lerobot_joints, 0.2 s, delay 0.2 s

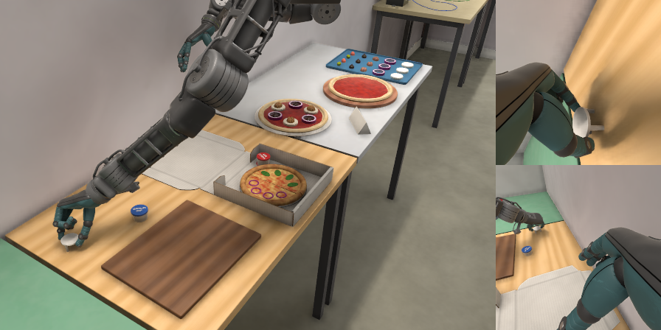R joints -36 13 1 134 51 -66 -8, 282 -123 276, -20 54 -82, 93 36 2, 96, tips 15 -12 123, 21 106 124, 4 106 125, -13 107 122. L joints 31 34 -70 47 -26 -20 60, 578 417 27, 24 51 -83, -92 40 -2, 25, tips 15 -20 125, 15 -75 126, 7 -44 74, -10 -41 66. Torso joints 611. Base. Camera 130 1260 811, 0 -83 -55, -100 0 0
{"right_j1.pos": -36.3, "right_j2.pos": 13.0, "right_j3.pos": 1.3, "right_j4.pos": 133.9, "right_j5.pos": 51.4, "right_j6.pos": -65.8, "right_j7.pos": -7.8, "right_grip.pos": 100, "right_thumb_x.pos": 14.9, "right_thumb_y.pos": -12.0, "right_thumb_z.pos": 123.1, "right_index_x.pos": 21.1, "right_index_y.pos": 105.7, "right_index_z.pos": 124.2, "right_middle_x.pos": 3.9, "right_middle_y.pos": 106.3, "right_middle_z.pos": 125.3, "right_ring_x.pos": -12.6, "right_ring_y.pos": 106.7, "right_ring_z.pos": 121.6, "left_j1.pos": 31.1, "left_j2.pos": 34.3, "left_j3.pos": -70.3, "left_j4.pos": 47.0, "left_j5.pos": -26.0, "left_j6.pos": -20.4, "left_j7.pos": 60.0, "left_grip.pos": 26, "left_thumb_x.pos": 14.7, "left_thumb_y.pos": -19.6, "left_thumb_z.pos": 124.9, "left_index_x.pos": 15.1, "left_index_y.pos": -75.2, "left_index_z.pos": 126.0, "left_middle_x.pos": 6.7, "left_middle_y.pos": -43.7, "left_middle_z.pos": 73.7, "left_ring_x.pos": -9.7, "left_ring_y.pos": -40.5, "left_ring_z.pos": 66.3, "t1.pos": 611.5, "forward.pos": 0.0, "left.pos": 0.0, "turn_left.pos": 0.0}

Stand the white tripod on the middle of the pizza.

{"right_j1.pos": -36.3, "right_j2.pos": 13.0, "right_j3.pos": 1.3, "right_j4.pos": 133.9, "right_j5.pos": 51.4, "right_j6.pos": -65.8, "right_j7.pos": -7.8, "right_grip.pos": 100, "right_thumb_x.pos": 14.9, "right_thumb_y.pos": -12.0, "right_thumb_z.pos": 123.1, "right_index_x.pos": 21.1, "right_index_y.pos": 105.6, "right_index_z.pos": 124.2, "right_middle_x.pos": 3.9, "right_middle_y.pos": 106.3, "right_middle_z.pos": 125.3, "right_ring_x.pos": -12.6, "right_ring_y.pos": 106.7, "right_ring_z.pos": 121.6, "left_j1.pos": 31.1, "left_j2.pos": 34.3, "left_j3.pos": -70.3, "left_j4.pos": 47.0, "left_j5.pos": -26.0, "left_j6.pos": -20.4, "left_j7.pos": 60.0, "left_grip.pos": 11, "left_thumb_x.pos": 15.2, "left_thumb_y.pos": -25.1, "left_thumb_z.pos": 123.5, "left_index_x.pos": 15.7, "left_index_y.pos": -67.0, "left_index_z.pos": 124.9, "left_middle_x.pos": 6.7, "left_middle_y.pos": -43.7, "left_middle_z.pos": 70.7, "left_ring_x.pos": -9.7, "left_ring_y.pos": -40.6, "left_ring_z.pos": 62.5, "t1.pos": 611.5, "forward.pos": 0.0, "left.pos": 0.0, "turn_left.pos": 0.0}
